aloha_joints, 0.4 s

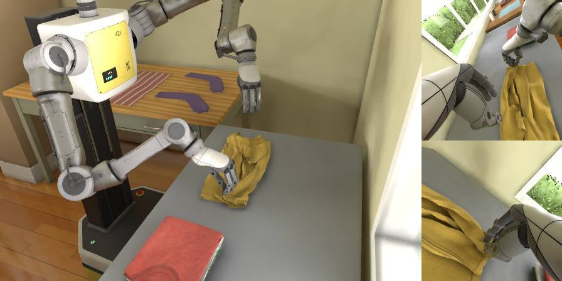R joints 22 27 -31 113 6 -78 41, 648 -191 55, 17 1 -99, 98 5 17, 0, tips 18 46 133, 25 60 135, 6 58 134, -11 55 131. L joints 103 56 -110 117 73 -25 38, 623 55 211, 0 0 -100, -55 83 0, 32, tips 15 -26 134, 25 -74 135, 7 -75 135, -11 -75 131. Torso joints 702. Base. Camera 969 -893 700, -39 76 -53, 90 43 -5
[1.805, 0.972, -1.916, 2.039, 1.280, -0.434, 0.661, 0.31, 0.015, -0.026, 0.134, 0.025, -0.074, 0.135, 0.007, -0.075, 0.135, -0.011, -0.075, 0.131, 0.388, 0.473, -0.542, 1.973, 0.107, -1.361, 0.723, 0.00, 0.018, 0.046, 0.133, 0.025, 0.060, 0.135, 0.006, 0.058, 0.134, -0.011, 0.055, 0.131, 0.702, 0.000, 0.000, 0.000]

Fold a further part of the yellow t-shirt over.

[1.809, 0.981, -1.917, 2.031, 1.285, -0.443, 0.665, 0.31, 0.015, -0.026, 0.134, 0.025, -0.074, 0.135, 0.006, -0.074, 0.135, -0.011, -0.075, 0.131, 0.375, 0.469, -0.545, 1.964, 0.092, -1.343, 0.727, 0.00, 0.018, 0.056, 0.129, 0.024, 0.052, 0.132, 0.006, 0.057, 0.133, -0.011, 0.055, 0.131, 0.702, 0.000, 0.000, 0.000]
